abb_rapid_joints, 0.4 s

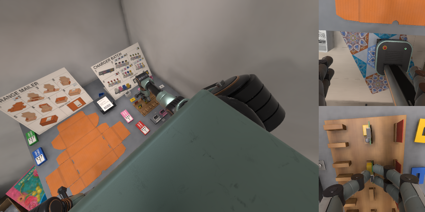R joints 23 10 61 9 -85 -4, 533 -320 50, 0 0 -100, 100 -1 0, 3, tips 0 -10 146, 12 9 147, -12 9 147. L joints -30 15 133 13 -102 100, 250 269 141, 0 0 -100, 0 -100 0, 126, tips 0 75 145, 12 -74 147, -12 -74 147. Torso joints 869. Base. Camera 99 -46 816, 36 -35 -86, -69 -72 0
T_ROB_R: MoveAbsJ [23.3,9.6,61.1,9.1,-84.8,-4.3], vmax, fine, tool0;
T_ROB_R: g_MoveTo 2.7;
T_ROB_R: Set_thumb [0.0,-10.4,146.2];
T_ROB_R: Set_index [11.5,9.3,146.9];
T_ROB_R: Set_middle [-11.5,9.4,147.3];
T_ROB_L: MoveAbsJ [-30.3,14.7,133.5,12.9,-102.1,100.2], vmax, fine, tool0;
T_ROB_L: g_MoveTo 126.1;
T_ROB_L: Set_thumb [0.0,75.1,145.4];
T_ROB_L: Set_index [11.5,-74.1,146.5];
T_ROB_L: Set_middle [-11.5,-74.1,146.5];
Set_torso [869.3];
Set_base [0.0,0.0,0.0];

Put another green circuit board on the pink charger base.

T_ROB_R: MoveAbsJ [23.0,9.8,63.2,9.2,-86.6,-4.1], vmax, fine, tool0;
T_ROB_R: g_MoveTo 0.0;
T_ROB_R: Set_thumb [0.0,1.2,141.3];
T_ROB_R: Set_index [11.5,4.5,143.8];
T_ROB_R: Set_middle [-11.5,1.2,143.6];
Set_base [-0.1,0.1,0.0];
